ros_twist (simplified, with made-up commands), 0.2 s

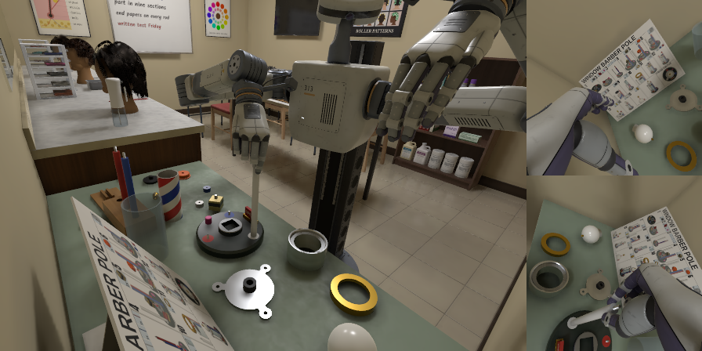R 512 75 220, 0 0 -100, 64 77 0, 4, tips 15 31 125, 17 56 126, 7 45 70, -10 42 61, -22 40 56. L 520 360 383, 0 0 -100, -98 20 0, 96, tips 15 12 123, 21 -106 124, 4 -106 125, -13 -107 122, -28 -104 102. Base. Camera 932 446 470, -69 -58 -44, -66 75 5

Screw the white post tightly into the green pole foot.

right_twist: {linear: {x: 0.000, y: 0.000, z: 0.000}, angular: {x: 0.00, y: 0.00, z: 0.00}}
right_gripper: {position: 0.007}
right_thumb: {thumb_x: -0.012, thumb_y: -0.068, thumb_z: 0.019}
right_index: {index_x: -0.011, index_y: 0.066, index_z: 0.019}
right_middle: {middle_x: 0.000, middle_y: 0.000, middle_z: 0.000}
right_ring: {ring_x: 0.000, ring_y: 0.000, ring_z: 0.000}
right_little: {little_x: 0.000, little_y: 0.000, little_z: 0.000}
left_twist: {linear: {x: 0.000, y: 0.000, z: 0.000}, angular: {x: 0.00, y: 0.00, z: 0.00}}
left_gripper: {position: 0.096}
left_thumb: {thumb_x: 0.000, thumb_y: 0.000, thumb_z: 0.000}
left_index: {index_x: 0.000, index_y: 0.000, index_z: 0.000}
left_middle: {middle_x: 0.000, middle_y: 0.000, middle_z: 0.000}
left_ring: {ring_x: 0.000, ring_y: 0.000, ring_z: 0.000}
left_little: {little_x: 0.000, little_y: 0.000, little_z: 0.000}
cmd_vel: {linear: {x: 0.000, y: 0.000}, angular: {z: 0.00}}
